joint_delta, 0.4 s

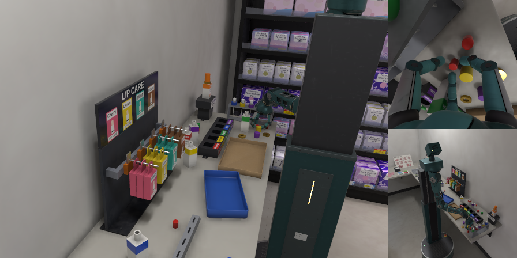R joints -39 4 85 -13 -39 -152, 419 270 24, 11 20 -97, -93 -34 -18, 35, tips 0 -26 152, 22 13 152, -23 13 152. Torso joints 832. Base. Camera -1244 157 708, 88 25 -41, 30 -95 5

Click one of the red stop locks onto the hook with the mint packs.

R500501490497509504494t500504500i497498500m503498500 B500500500
